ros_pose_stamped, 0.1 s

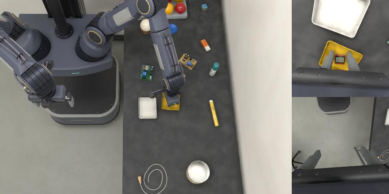R 442 57 1076, 0 0 -100, 0 100 0, 110. L 329 494 797, 0 0 -100, -97 -26 0, 35. Camera 833 345 2182, -35 3 -94, 1 100 3
right_pose: {position: {x: 0.4418, y: 0.0573, z: 1.0762}, orientation: {x: 0.000, y: -1.000, z: 0.001, w: 0.001}}
right_gripper: {position: 0.1100}
left_pose: {position: {x: 0.3288, y: 0.4939, z: 0.7972}, orientation: {x: 0.793, y: -0.609, z: 0.002, w: 0.001}}
left_gripper: {position: 0.0347}

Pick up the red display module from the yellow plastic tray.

right_pose: {position: {x: 0.4418, y: 0.0572, z: 1.0762}, orientation: {x: 0.000, y: -1.000, z: 0.000, w: 0.001}}
left_pose: {position: {x: 0.3283, y: 0.4943, z: 0.7971}, orientation: {x: 0.793, y: -0.609, z: 0.002, w: 0.001}}
left_gripper: {position: 0.0117}
